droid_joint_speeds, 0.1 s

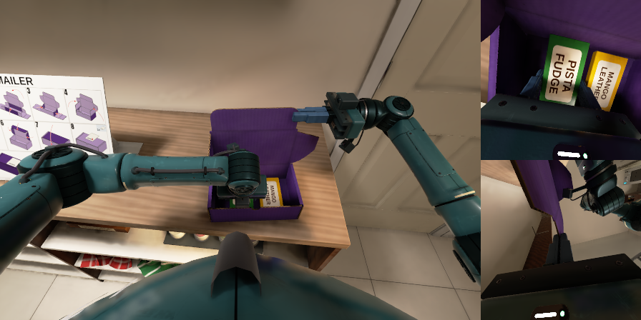R joints 35 35 -23 83 129 -76 105, 499 -132 240, -1 100 0, -100 -1 -1, 2. L joints 66 14 -93 100 45 -86 89, 432 -7 21, 34 1 -94, 1 -100 -1, 62. Torso joints 459. Base. Head -1 48. Camera 108 -1 526, 67 -1 -74, -1 -100 0

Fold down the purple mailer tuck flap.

[-0.35, -0.14, 0.38, 0.26, -0.24, -0.11, -1.75, 0.99, 0.00, 0.00, 0.00, -0.02, 0.00, 0.01, -0.01, 0.53, 0.000, 0.000, 0.000, 0.00, 0.00, 0.00]
